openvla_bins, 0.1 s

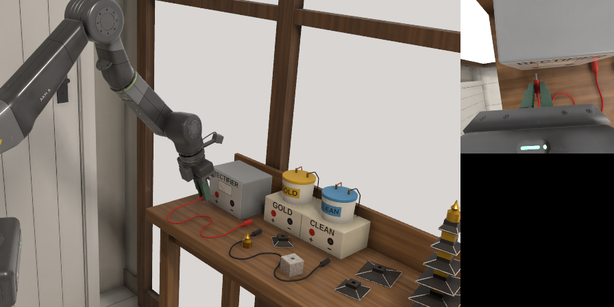R -72 116 1633, 22 83 52, 62 29 -73, 11. Camera 702, 5 -94 -33

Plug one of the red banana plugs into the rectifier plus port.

128 128 128 128 128 128 0
